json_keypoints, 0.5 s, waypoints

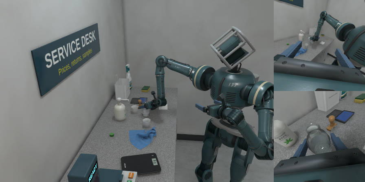R 313 -578 87, 12 -89 -44, -99 -13 0, 72. L 378 85 372, -23 -97 -10, -97 23 -4, 110. Camera 1342 832 958, -52 -76 -39, -82 58 -4
{"right": {"points": [298.8, -471.3, 139.1, 358.2, -572.4, 86.8, 267.4, -584.1, 86.4]}, "left": {"points": [405.6, 200.9, 384.7, 315.3, 99.7, 369.6, 441.7, 69.7, 374.7]}}

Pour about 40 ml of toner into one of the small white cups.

{"right": {"points": [299.3, -476.0, 137.7, 346.8, -578.7, 85.4, 279.8, -587.3, 85.1]}, "left": {"points": [405.6, 201.1, 384.6, 315.3, 99.9, 369.5, 441.7, 69.9, 374.6]}}
